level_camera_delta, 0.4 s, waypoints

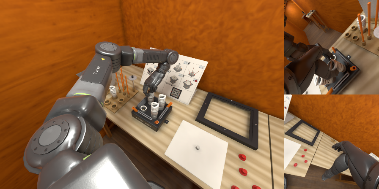R 455 183 -5, 0 100 0, 72 0 69, 96, tips 15 -12 123, 21 106 124, 4 106 125, -13 107 122, -28 104 102. L 40 448 488, 0 100 0, 80 0 60, 39, tips 19 -18 125, 24 -73 125, 6 -72 125, -10 -43 56, -22 -42 51. Base. Head 46 42. Camera 1395, -2 69 72, 100 3 0

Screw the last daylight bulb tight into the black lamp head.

R500500500500500500500 L500500499500502500511t497504500i500494500m500493500r500503508l501502506 B500500500
